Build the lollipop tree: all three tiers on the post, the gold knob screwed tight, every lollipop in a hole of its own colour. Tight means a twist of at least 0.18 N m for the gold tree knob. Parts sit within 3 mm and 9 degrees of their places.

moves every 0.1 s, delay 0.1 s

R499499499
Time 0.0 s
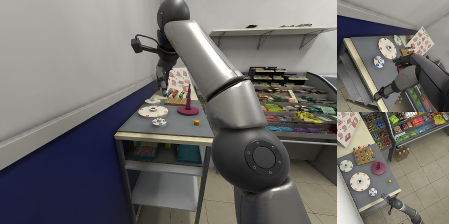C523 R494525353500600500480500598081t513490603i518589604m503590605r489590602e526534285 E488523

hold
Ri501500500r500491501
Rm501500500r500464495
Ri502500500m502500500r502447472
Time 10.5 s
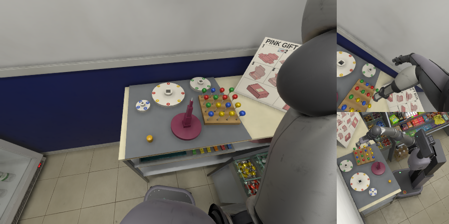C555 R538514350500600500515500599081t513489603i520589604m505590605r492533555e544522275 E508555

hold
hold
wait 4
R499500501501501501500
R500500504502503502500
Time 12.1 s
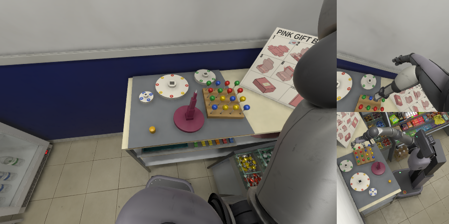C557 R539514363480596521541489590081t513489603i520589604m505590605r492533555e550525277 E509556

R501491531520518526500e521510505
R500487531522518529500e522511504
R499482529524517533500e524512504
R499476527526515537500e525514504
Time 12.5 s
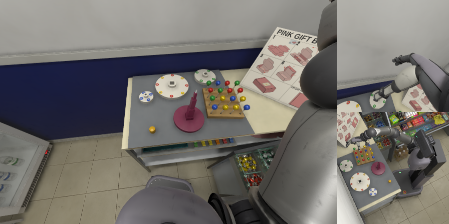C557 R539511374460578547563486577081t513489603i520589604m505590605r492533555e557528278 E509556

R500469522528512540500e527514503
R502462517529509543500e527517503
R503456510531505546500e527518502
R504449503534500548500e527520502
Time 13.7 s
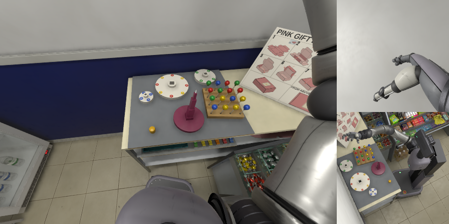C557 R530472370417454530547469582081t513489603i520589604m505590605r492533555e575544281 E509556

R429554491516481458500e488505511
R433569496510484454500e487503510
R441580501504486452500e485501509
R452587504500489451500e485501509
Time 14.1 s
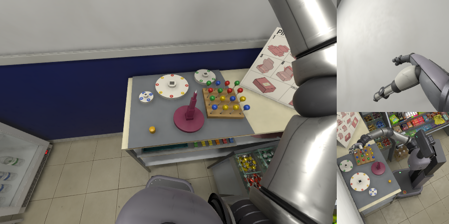C557 R508493367400495508509443582081t513489603i520589604m505590605r492533555e571546285 E509556

R464591506496491452500e486501508
R477591507493494453500e487501507
R488588507490497455500e488501507
R499583507488499457500e487501505
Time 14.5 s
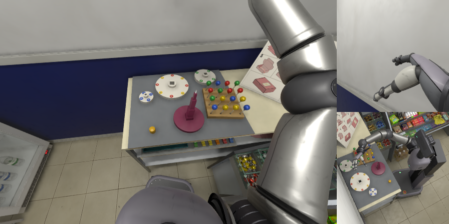C557 R499528370414550497471456585081t513489603i520589604m505590605r492533555e567547287 E509556

R507576506488501461500e489501505
R514568505488503464500e490501504
R518558503489504468500e492501504
R520549503490505472500e492500503
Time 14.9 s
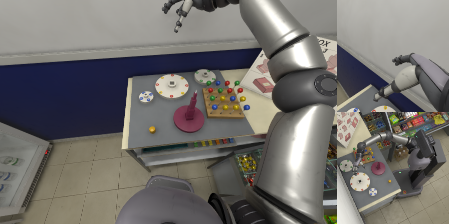C557 R504548371436576491462478590081t513489603i520589604m505590605r492533555e564547289 E509556

R519540502491505476500e493500503
R517531501493505480500e494499503
R514523500494504484500e495500502
R510515500496503489500e496500501
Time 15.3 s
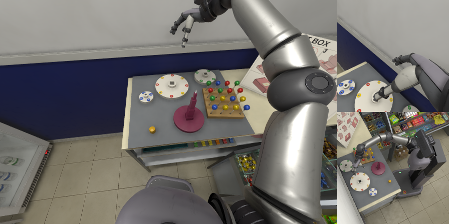C557 R510561372455588486463496593081t513489603i520589604m505590605r492533555e562547290 E509556

R506508499e498499501
R502503499499501497500e499500501
hold
hold
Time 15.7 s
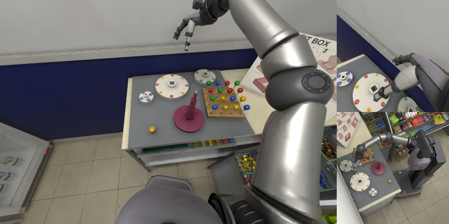C557 R512563372460591485465500594081t513489603i520589604m505590605r492533555e561547290 E509556

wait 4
R498499498
R497498498
R498498498
hold
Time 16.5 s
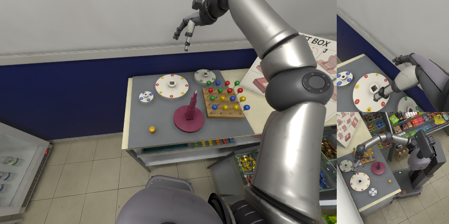C557 R512563372460590485465500594081t513489603i520589604m505590605r492533555e562547290 E509556

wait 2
R496502501t500506501i500492501m500493500
R494508503t500512501m500488500
R491527505t500508501i500494500m500489500
R490546507t500505500i500495500m500495500
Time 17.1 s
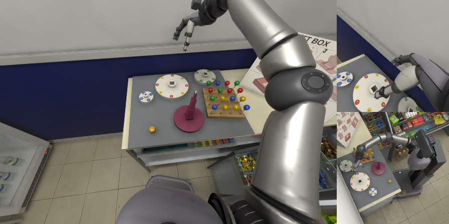C557 R511566373460590485465500594069t513499605i520581605m505579605r492533555e561548290 E509556

R490561507t500504500i500498500
R491567506t500517501i500492501m500493500r500501498
R491570505t500505501i500497501m500497500r500501500e508531508
R491570505t500497500i500499500m500501500r500500501
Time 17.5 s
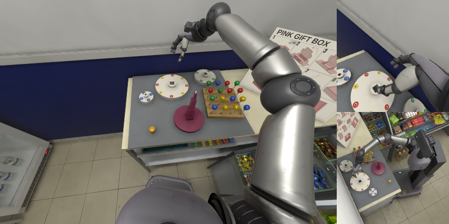C557 R508583375460590485465500594054t513508605i520575606m505574605r491534554e564556292 E509556

R491570504i500502499m500503500
R493568504t500495499
R494558503
R496545501500500499500
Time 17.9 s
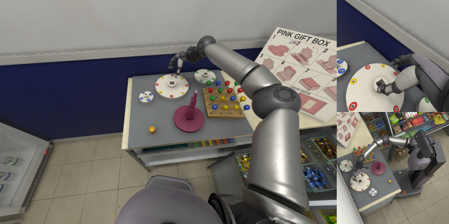C557 R506608377460590485465500594062t513502605i520576605m505577605r492534556e564566294 E509556

R498527500
hold
hold
R499500499
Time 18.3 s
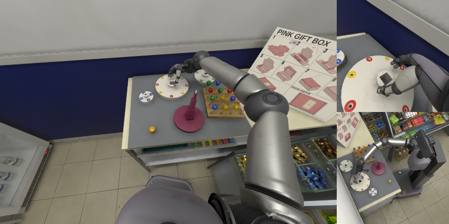C557 R505615377461591485465500594062t513502605i520576605m505577605r492534556e564569295 E509556

hold
hold
R499505500
R499510500t500503500i500498500m500497500
R499515500t500507501i500496501r500500499
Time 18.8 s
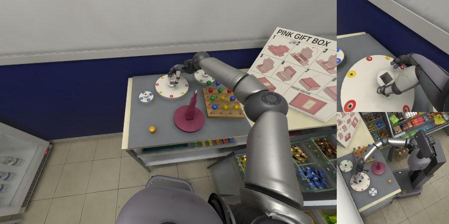C557 R505616377461591485465500594061t513502605i520576605m505576605r492534556e563570295 E509556

R499515499t500503500i500496500m500497500r500500499
R499511499t500504500i500495500m500495500r501500500
R499507499m500495500r500500501
Rt500503500i500495500m500495500
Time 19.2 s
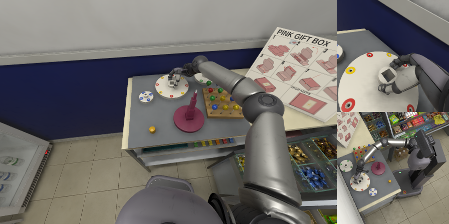C557 R505621377461591485465500594050t513508605i520570605m505570605r492534555e563571296 E509556

Rt500503500i500495500m500495500
Rt500503500i500495500m500495500
Rt500499500i500499500m500495500
Rt500505499i500497499m500497499r500500499
Rt501520497i499491499m500492498r500500498
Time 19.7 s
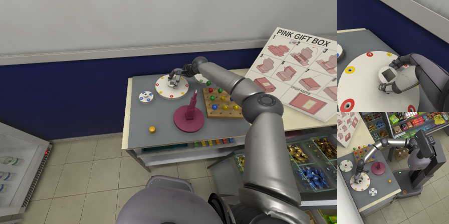C557 R505621377461591485465500594046t513508605i520566605m505566605r492534556e563572296 E509556

Rt502533493i499486498m499487496r500500497
R499499499t503535491i499484497m499485495
Rt503535490i498481496m499482495r500500498
R499498499r500500498e502504499
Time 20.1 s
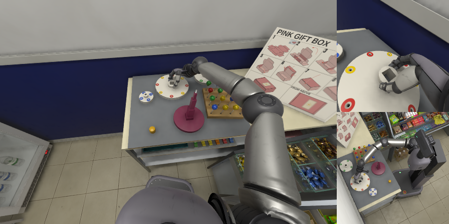C557 R505621377461591485465500594042t513511605i520565605m505566605r492534553e563572296 E509556

R499490499r500500498e502500499
R499478499500499500500t502528493i499485497m501486496r500500498
R500460498501498500500t502527493i499486497r500500498
R500446496501497500500t502530492i499484497m500485496r500500498
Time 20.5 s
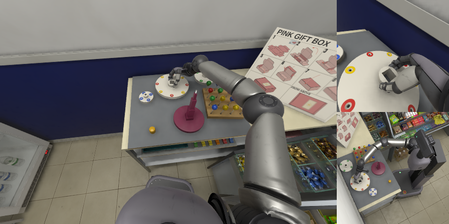C557 R505614377461591485464500593042t512510605i520565605m506565605r492534550e564570295 E509556

R502436491500497500500t503534490i498482496m499483495r500501498
R503433487500496500500t503535490r500501498
R506433480500496500500
R508435474500496500500r500501499e517472484
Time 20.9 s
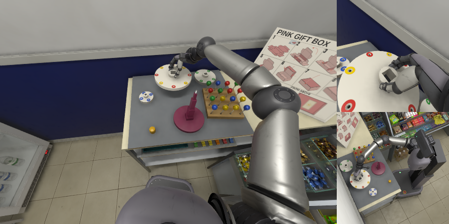C557 R507593373462591483460500592042t512511605i519565605m504565605r492535548e566560293 E509556

R511439466500496500500
R513444460500496500500
R515451454500496500500
R517457449500496500500
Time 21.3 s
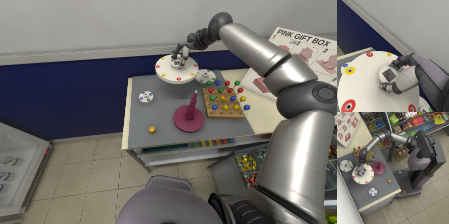C557 R510578362462591482457500590042t512511605i519565605m504565605r492536547e574552285 E509556

R518462444500496500500
R519465442499496500500e536490462
R519469440499496500500e535495462
R520474439499496500500
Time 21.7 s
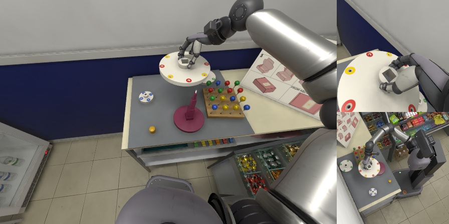C557 R516566344463591480453500588042t512511605i519565605m504565605r492536547e586547274 E509556

R520485439500496500500
R519498442500496500500
R514511456500496500500
R508518472
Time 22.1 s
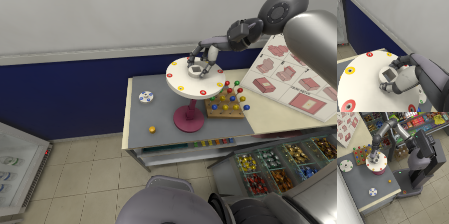C556 R523564326464591480450499586042t512511605i519565605m504565605r492536547e596549261 E509556

R503516486499498500500
hold
hold
hold
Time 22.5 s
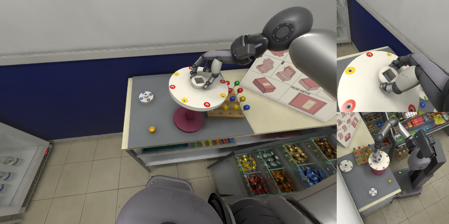C557 R524568322464591478448500585042t512511605i519565605m504565605r492536547e598551258 E509556

hold
hold
R499499500
hold
R499500501
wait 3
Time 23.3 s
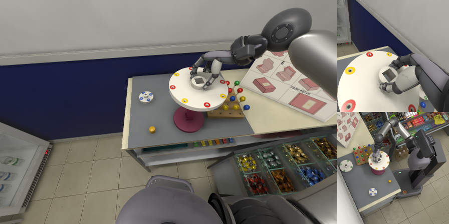C557 R524569323464591478448500585042t512511605i519565605m504565605r492536547e598551258 E509556

hold
R498507499501500499500
R498516499501501498500
R498526499
R499531499
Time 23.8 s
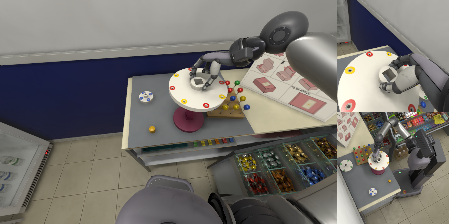C557 R524573323465591479449500586042t512511605i519565605m504565605r492536547e599552258 E509556

R499534499500501500500e506515498
R499535499
R499535499
R499535499
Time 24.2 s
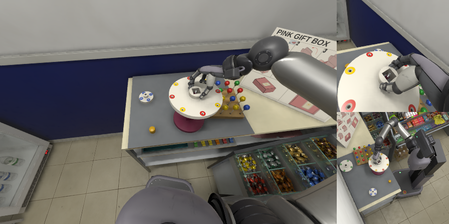C557 R524584323465591479449500586042t512511605i519565605m504565605r492536547e601557257 E509556

R499532500
R499528500
R499519500
hold
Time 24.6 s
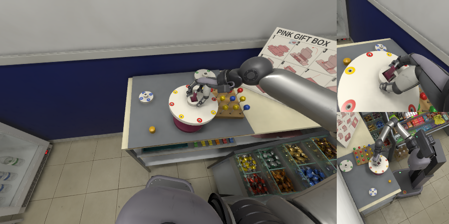C557 R524593323465591479449500586042t512511605i519565605m504565605r492536547e601560257 E509556

hold
hold
hold
hold
R499500499
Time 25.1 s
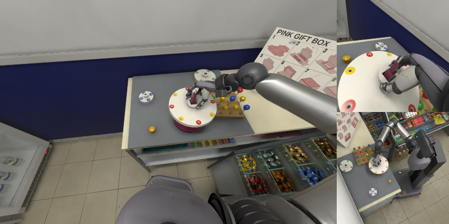C557 R524595323465591479449500586042t512511605i519565605m504565605r492536547e601560257 E509556

R499501499
R499503499
R499505500
R499506500
R499507500t505535489m500482494r500501499
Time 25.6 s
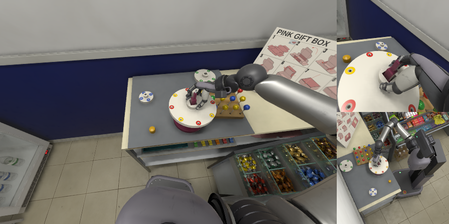C557 R524597323465591479449500586042t512511605i519565605m504565605r492536547e602560257 E509556

R499507499
R499507499
R499506499
R499506499
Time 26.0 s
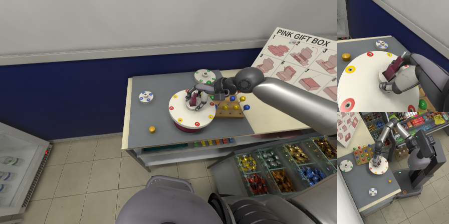C557 R524599323465591479449500586042t514511604i519565605m504565605r492537546e602561257 E509556

R498506499t502535489i498481495
R499507500
R499507500
R499507500
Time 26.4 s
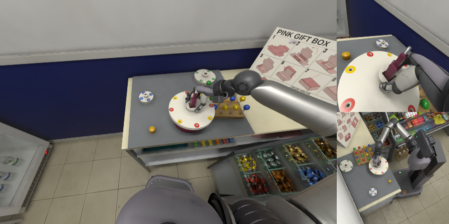C557 R524602323465591479449500586042t513511604i519565605m504565605r492537546e602562257 E509556

R499506499
R499506499
R499506499
R499507500
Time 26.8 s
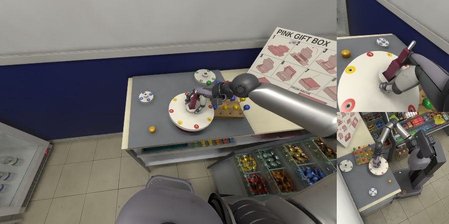C557 R524604323465591479449500586042t513511604i519565605m504565605r492537546e602562257 E509556

R499507500
R499507500
R499506499
R499506499
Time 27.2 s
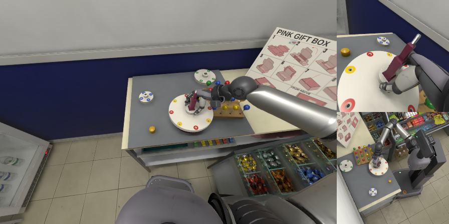C557 R524607323465591479449500586042t513511604i519565605m504565605r492537546e602563257 E509556

R499506499e501505500
R499507500e501507501
R499507500e501504500
R499507500t502535490i499481496e500503501
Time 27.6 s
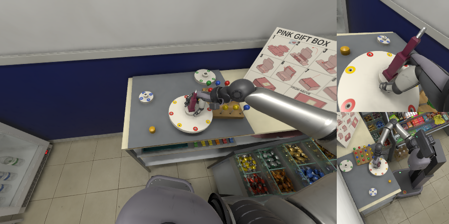C557 R524609323465591479449500586042t513511604i519565605m504565605r492537546e602565258 E509556

R499506499
R499506499
R499505499
hold
